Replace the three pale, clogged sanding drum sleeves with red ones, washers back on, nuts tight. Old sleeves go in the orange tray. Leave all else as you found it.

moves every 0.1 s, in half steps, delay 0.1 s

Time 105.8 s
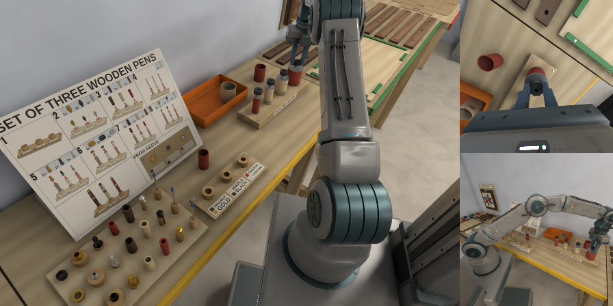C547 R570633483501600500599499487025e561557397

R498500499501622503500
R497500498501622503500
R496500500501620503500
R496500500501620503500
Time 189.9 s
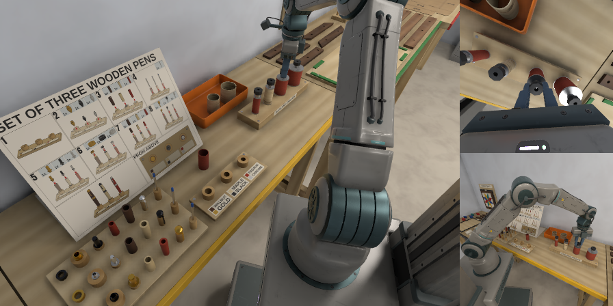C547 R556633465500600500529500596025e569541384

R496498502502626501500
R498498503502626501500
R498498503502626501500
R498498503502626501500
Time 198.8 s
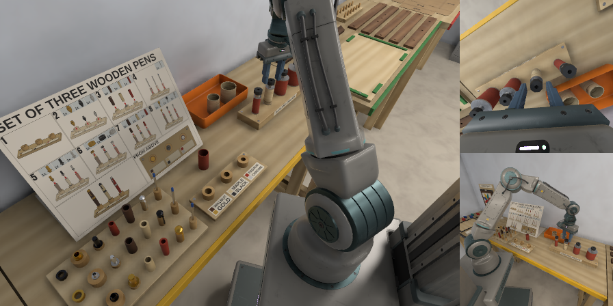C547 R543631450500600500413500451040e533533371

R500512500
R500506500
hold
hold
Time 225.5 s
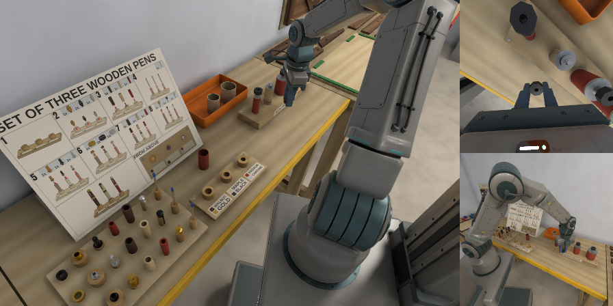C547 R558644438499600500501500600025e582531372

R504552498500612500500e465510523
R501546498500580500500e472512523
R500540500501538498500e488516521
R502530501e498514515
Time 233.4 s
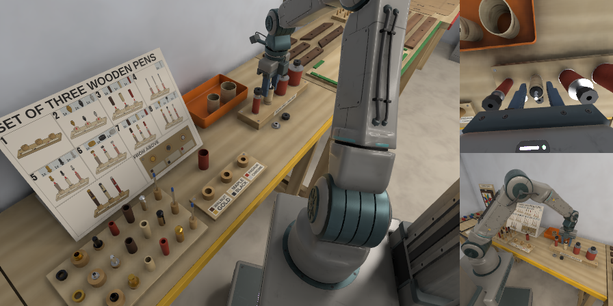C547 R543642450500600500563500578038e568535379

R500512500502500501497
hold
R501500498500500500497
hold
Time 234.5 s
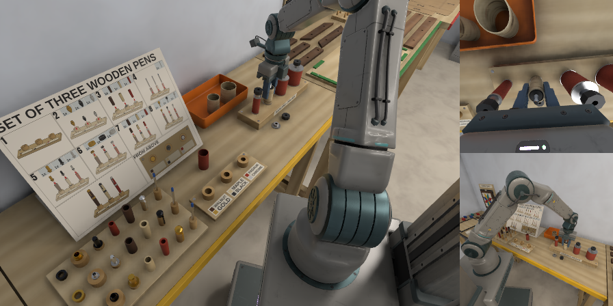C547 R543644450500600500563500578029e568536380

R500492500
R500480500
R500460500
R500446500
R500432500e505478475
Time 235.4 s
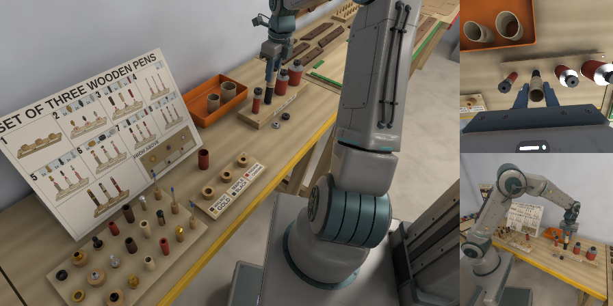C547 R543626450500600500563500578029e568530373

hold
hold
hold
R471492510
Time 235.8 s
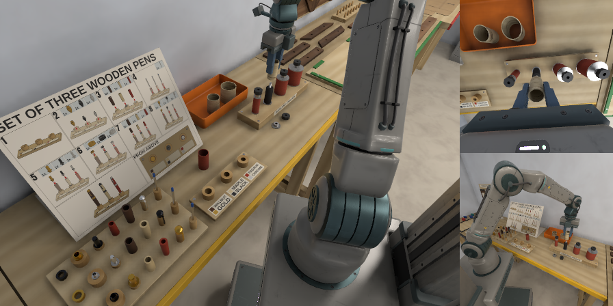C547 R543621450500600500563500578029e568529371

R437482520
R400478531
R380482537
R370494541
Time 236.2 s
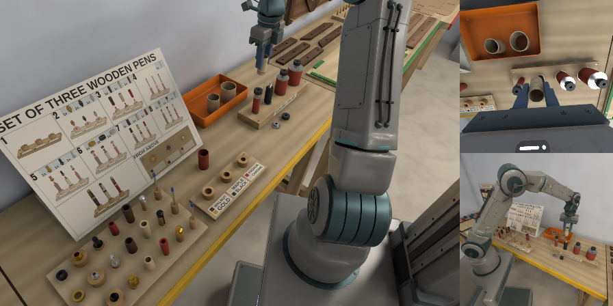C547 R532618453500600500563500578029e563531375

R370512541
R384544538e437570555
R402572532
R436594522
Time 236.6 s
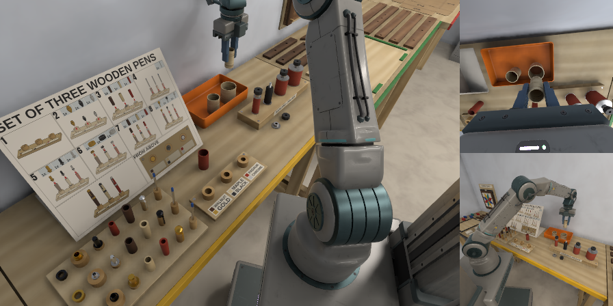C547 R505620461500600500563500578029e548543386

R464600513
R488596504
R499584502
R500564500
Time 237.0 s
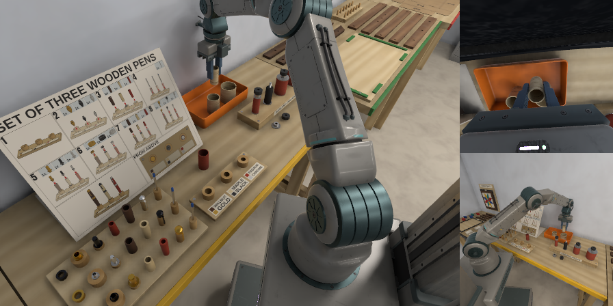C547 R496640464500600500563500578029e542555393

R500544500
R500528500
R501520498
R501510498
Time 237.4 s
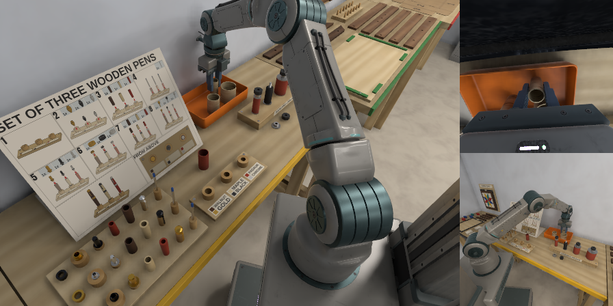C547 R496651464500600500563500578029e541559395

R498502499500500500512
hold
R500500500
hold
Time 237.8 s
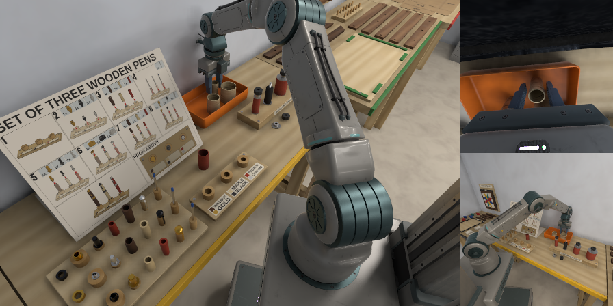C547 R496652464500600500563500578041e541559396

hold
hold
R500488500
R500472500
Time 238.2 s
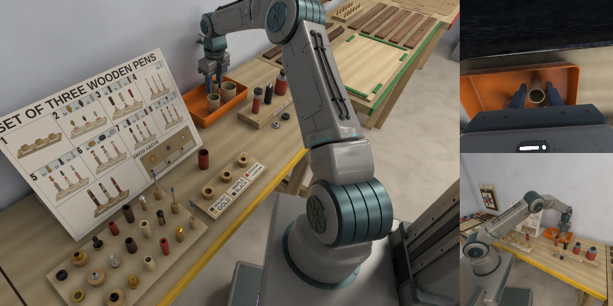C547 R496652464500600500563500578041e541559396

R498452499
R499438497
R499410490e511462478
R498388476e515446467
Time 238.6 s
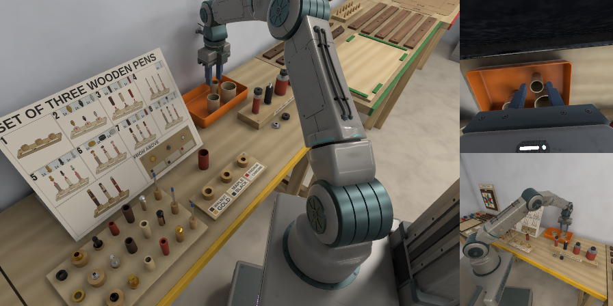C547 R496641464500600500563500578041e541556394

R498382452
R496396430
R496416406
R494436389
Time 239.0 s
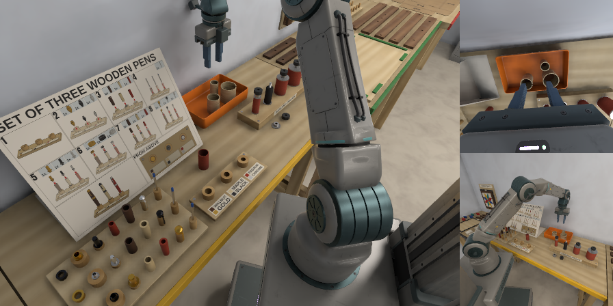C547 R495619453500600500563500578041e544542384

R493456379
R490474373
R491492371
R491506371e514452418
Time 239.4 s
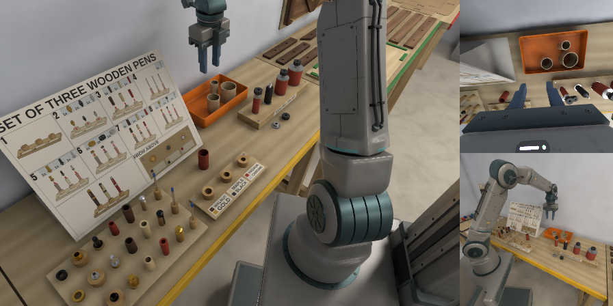C547 R494610428500600501563500578041e548525365

R492522374e512462426
R494534378e509470431
R492548381
R492562388
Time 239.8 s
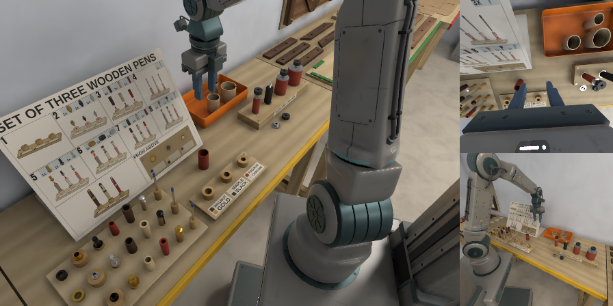C547 R493616402500600501563499578041e550517349

R493582403
R496594421
R496590449
R498576473
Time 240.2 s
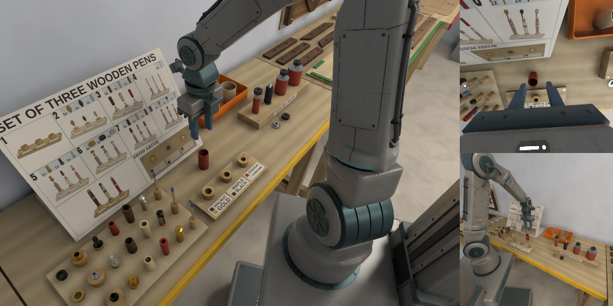C547 R492633383500600500562500578041e548516344

R499546490
hold
R500500500
hold
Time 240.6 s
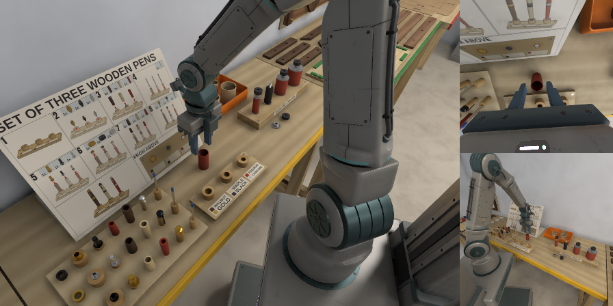C547 R492641380500600500562500578041e544518349

R500504500
R503528499
R505552496500500500497
R504554498
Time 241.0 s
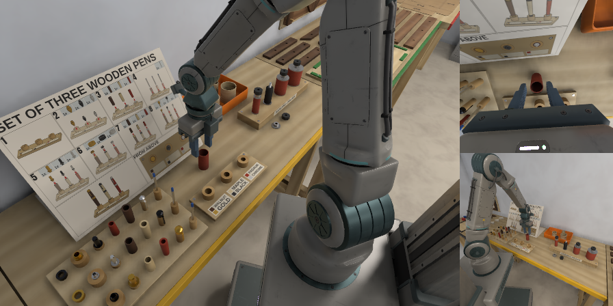C547 R493644380500600500562500578040e544519350

R504538498500500500497
R504524498
R503516499500500500497
R500508500
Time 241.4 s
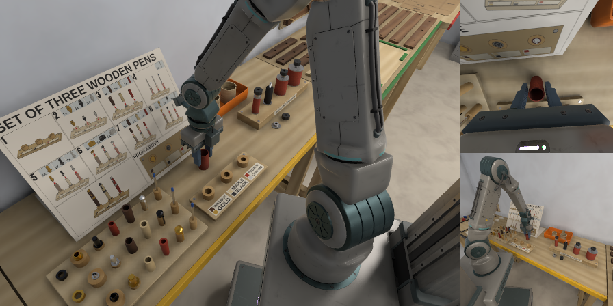C547 R493652380500600500562500578032e540522355

R500502500500500500497
R500500500
R500500500502500501497
hold
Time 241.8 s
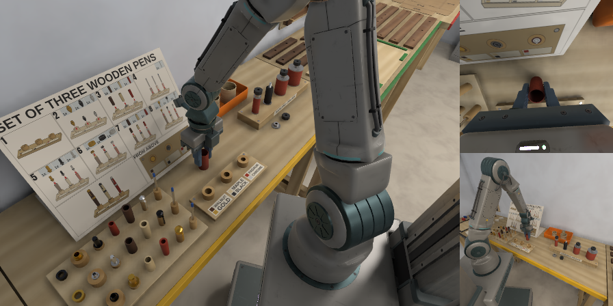C547 R493653380500600500562500578029e539522356

R500500500500500500500
R500500500500500500497
R502500501
hold
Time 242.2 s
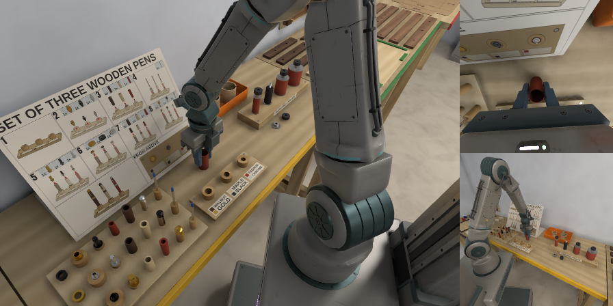C547 R493653380500600500563500578029e539522355

hold
R500486500
R503468507
R524444533e544482485
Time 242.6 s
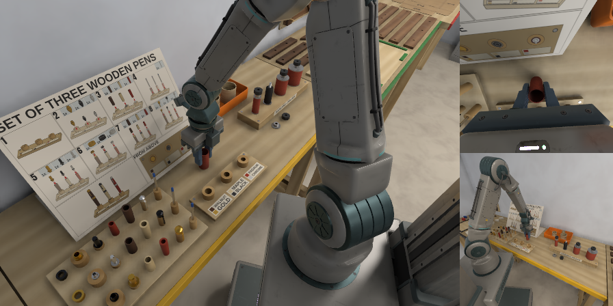C547 R493651380500600500562500578029e540522355

R549428567
R568426590
R572434594
R572440597
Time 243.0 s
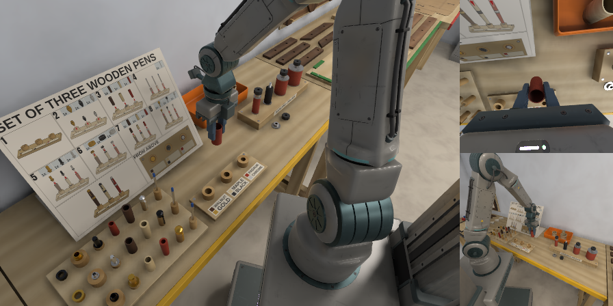C547 R504637394499600500563500578029e550517351

R573444600
R575448601
R574452603
R575454604
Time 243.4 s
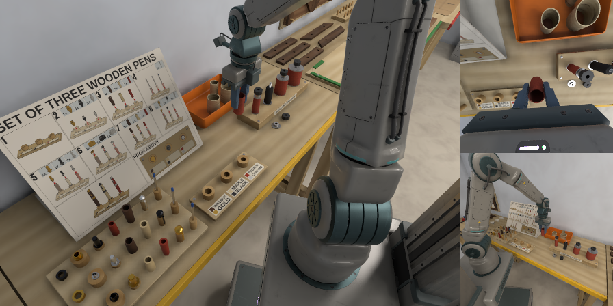C547 R518625415499600500562500578029e557517352

R577460605e532522545
R579468606501500498500e534528553
R577480605
R568508592
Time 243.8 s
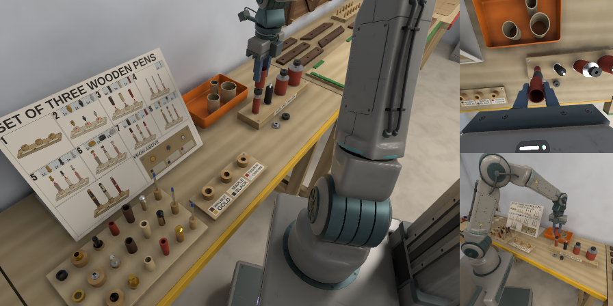C547 R534618437500600500562500578029e564522361

R553534571
R529550541
R510550515
R498540499
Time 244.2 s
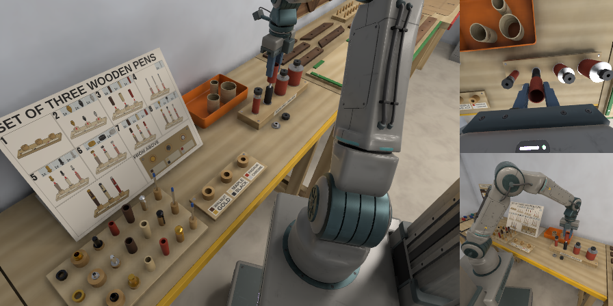C547 R543625450500600500563500578029e568529372

R498528499
R500520500
R500514500
hold
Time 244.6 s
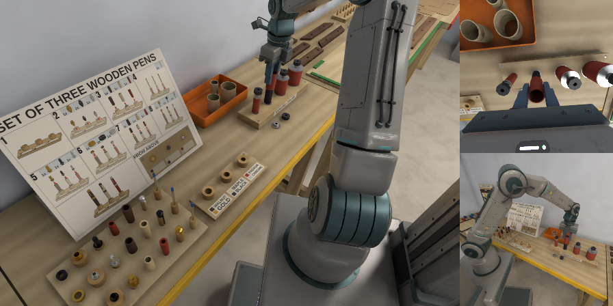C547 R543630450500600500563500578029e567531374

hold
hold
R503524499
R503548499
R500558500
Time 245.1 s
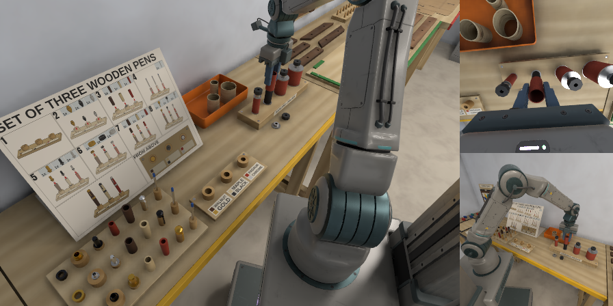C547 R543632450500600501562500578029e567532375

R499552502
R500540500
R500528500
hold
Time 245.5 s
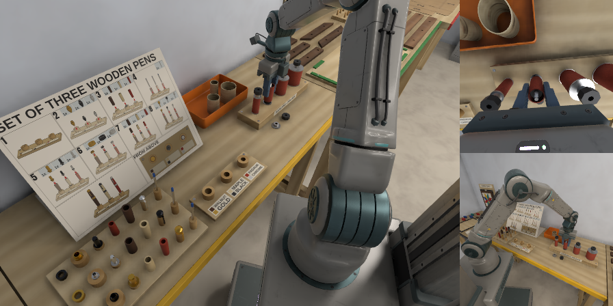C547 R543643450500600500562500578029e567535380

R500502500500500500512
hold
R500500500
hold
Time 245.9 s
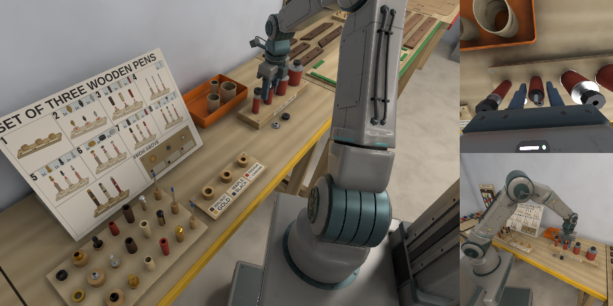C547 R543645450500600500563500578041e567536380

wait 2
R500490500
R500478500
R498464499e507488488
R498454499
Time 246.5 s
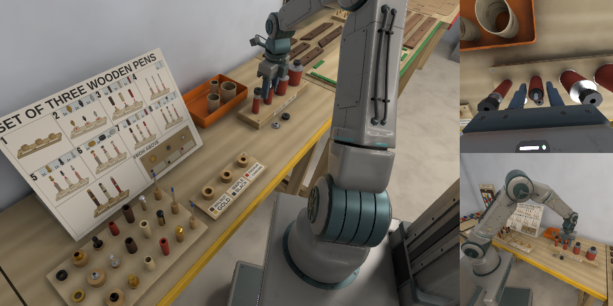C547 R543643450500600500562500578041e567535379

R500442500
R501438494
R510450464
R521476431
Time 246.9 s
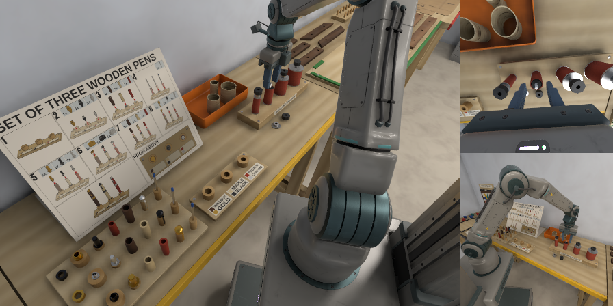C547 R543632449500600501562500578041e568531375

R525518415
R522556420500500500490
R517586440
R514596457
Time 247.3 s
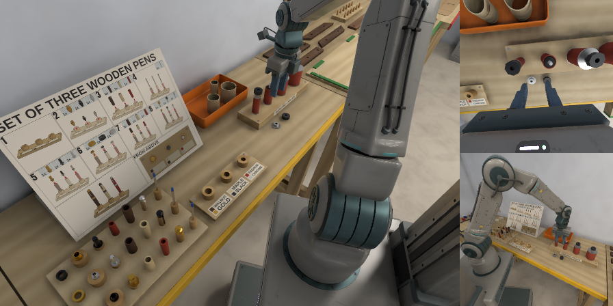C547 R548634434500600501562499578031e569524365

R508588475
R504570489
R502540497e505518522
hold
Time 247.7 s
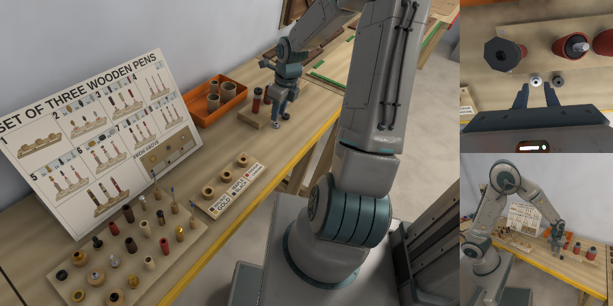C547 R550651428500600500563500578031e569528371

hold
hold
hold
R500500500
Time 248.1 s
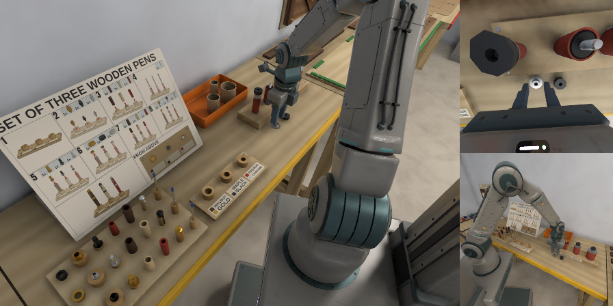C547 R550653428500600501562500578031e570529371

R500508500
R500522500
R500528500
R500522500
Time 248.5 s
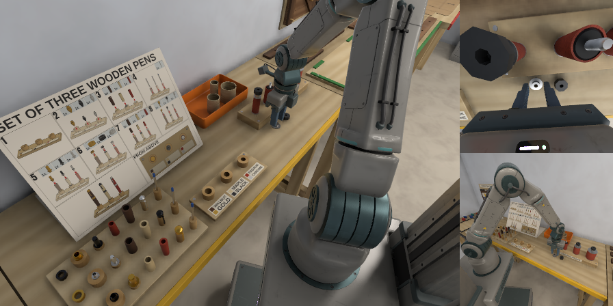C547 R550656428500600500562500578031e570530373

R501512498
R501506498
hold
hold
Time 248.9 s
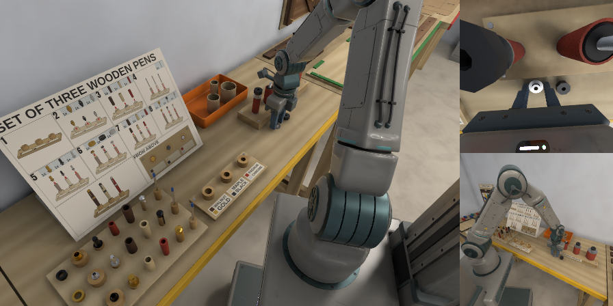C547 R550658428500600500562500578031e570531375

R500500500500500500469
hold
hold
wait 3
R500488500
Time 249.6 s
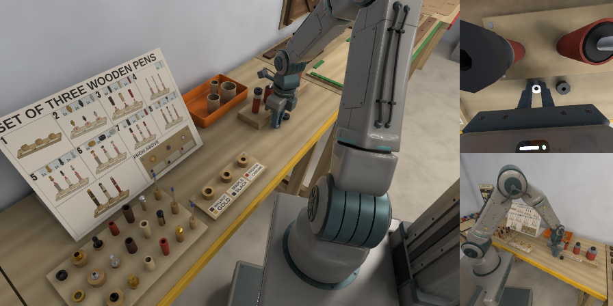C547 R550658428500600500562500578017e570531375

R499472502
R499438506
R496410511
R492398525
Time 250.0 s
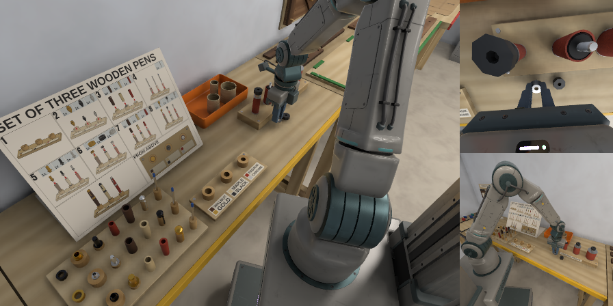C547 R550650429500600501562500578017e570529371

R486404538
R482414557
R479426569
R478452575e498526538
